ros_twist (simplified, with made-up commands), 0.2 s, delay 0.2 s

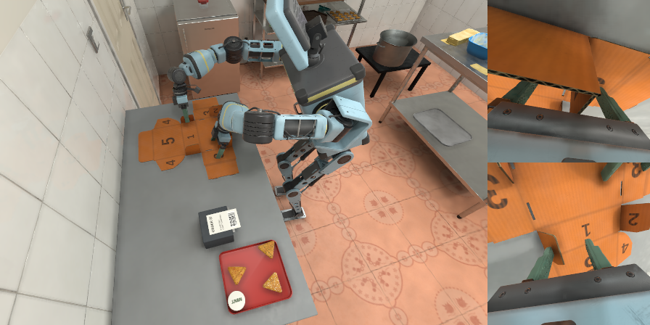R 658 -85 69, -4 34 -94, -13 93 35, 60. L 523 88 18, 38 6 -92, -16 99 0, 107. Base. Camera 476 850 911, -7 -59 -81, -99 12 -1

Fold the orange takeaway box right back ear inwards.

right_twist: {linear: {x: -0.008, y: 0.040, z: -0.078}, angular: {x: 0.03, y: 0.01, z: 0.00}}
right_gripper: {position: 0.060}
left_twist: {linear: {x: 0.000, y: 0.000, z: 0.000}, angular: {x: 0.00, y: 0.00, z: 0.00}}
left_gripper: {position: 0.106}
cmd_vel: {linear: {x: 0.000, y: 0.000}, angular: {z: 0.00}}
